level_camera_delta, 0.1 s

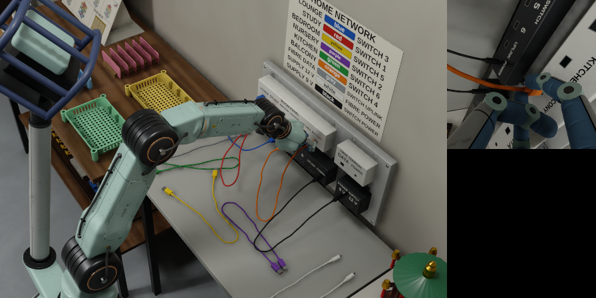R 242 1241 1278, 51 79 35, 65 -61 45, 21, tips 0 28 102, 12 6 147, -12 7 147. Base. Camera 1465, 0 70 72, 100 -1 0

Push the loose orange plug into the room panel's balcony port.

R500500500500500500480i484492494m513493495
